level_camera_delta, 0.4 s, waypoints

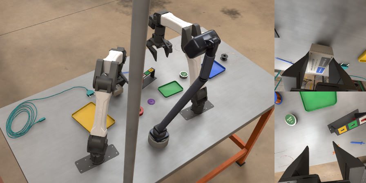R 205 1108 1371, 2 100 -1, -86 1 -51, 75. L -44 1197 1187, -18 97 18, -77 -2 -64, 60. Camera 1227, 4 71 70, 100 -6 0

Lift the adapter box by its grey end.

R500500500 L500507501500500501490
